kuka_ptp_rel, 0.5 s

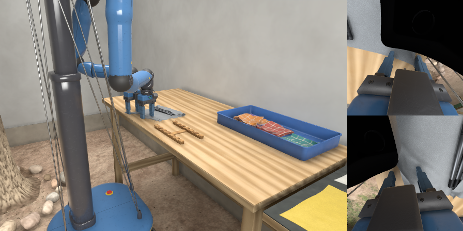R joints -44 -12 103 0 -91 -59, 280 -23 15, -1 0 -100, 97 23 -1, 57. L joints -36 -23 111 0 -88 -41, 249 96 13, 0 0 -100, -97 -23 0, 56. Torso joints 770. Base. Camera -331 -1233 478, 52 79 -32, 84 -54 1

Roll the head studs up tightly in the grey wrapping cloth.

R: PTP_REL {A1 0.06, A2 -0.28, A3 4.05, A4 0.00, A5 -3.71, A6 -0.04}
R: GRIP(51.9)
L: GRIP(56.6)
